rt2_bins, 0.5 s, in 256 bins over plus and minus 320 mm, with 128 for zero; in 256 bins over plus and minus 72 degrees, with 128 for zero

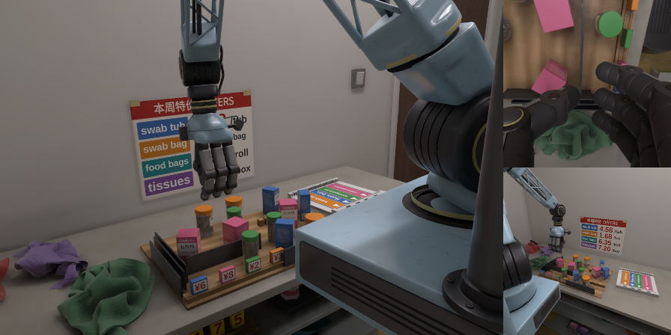R 563 123 216, -8 1 -100, -99 8 8, 14, tips 0 -20 176, 30 17 178, 0 17 178, -30 17 178. Camera -156 552 499, 76 -58 -28, -61 -79 -4

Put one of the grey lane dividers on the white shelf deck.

0 128 128 110 128 128 128 231 128 128 128 128 128 128 128 128 128 128 128 128
